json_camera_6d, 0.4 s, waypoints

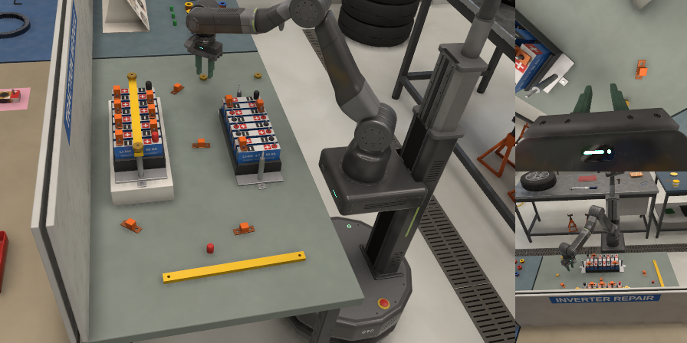R -182 -342 1741, -8 73 68, -90 -35 27, 34. Base. Camera 1067, 8 -73 -68
{"arm": {"position": [-0.182, -0.342, 1.741], "rotation": [-0.437, 0.591, -0.678, -0.896, -0.351, 0.272], "gripper": 0.034}, "base": [0.000, 0.000, 0.000]}

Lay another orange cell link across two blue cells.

{"arm": {"position": [-0.282, -0.348, 1.805], "rotation": [-0.511, 0.558, -0.654, -0.856, -0.401, 0.326], "gripper": 0.034}, "base": [0.000, 0.000, 0.000]}
